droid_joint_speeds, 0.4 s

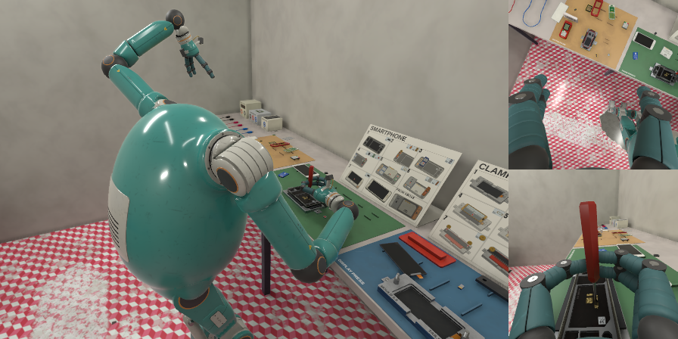R joints 29 20 -15 84 113 -57 7, 490 -11 93, 22 98 3, 98 -22 -2, 10, tips 0 -15 129, 12 12 129, -12 12 130. L joints 79 130 -35 102 -61 96 -72, 311 500 477, 42 5 -91, 14 -99 1, 126, tips 0 75 145, 12 -74 147, -12 -74 147. Torso joints 471. Base. Camera -296 -726 626, 53 74 -42, 81 -59 -2

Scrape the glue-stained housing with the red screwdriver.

[0.04, -0.05, -0.03, -0.03, -0.04, 0.04, 0.01, 1.00, 0.000, 0.000, 0.000, 0.000, 0.000, 0.000, 0.000, 0.000, 0.000, 0.00, 0.00, 0.00, 0.00, 0.00, 0.00, 0.00, 0.00, 0.000, 0.000, 0.000, 0.000, 0.000, 0.000, 0.000, 0.000, 0.000, 0.000, 0.000, 0.000, 0.000]
